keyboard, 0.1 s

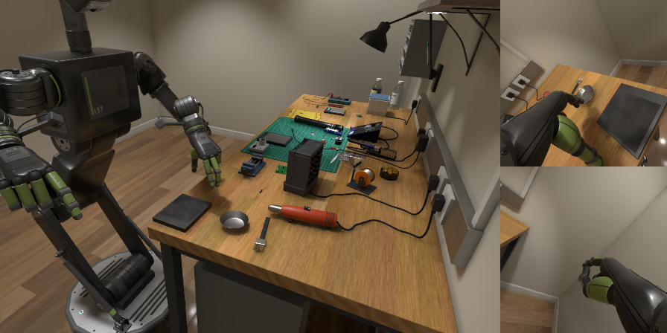R -318 329 411, 33 91 -26, 71 -42 -56, 0, tips 33 78 95, 29 110 121, 6 40 64, -10 37 59, -22 37 54. L -125 472 821, 2 100 -1, -65 2 76, 96, tips 15 12 123, 23 -106 124, 6 -106 126, -10 -40 66, -21 -39 59. Camera 575, 2 47 88, 100 -4 0

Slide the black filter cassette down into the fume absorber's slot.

L> a14 f6 s18 q4
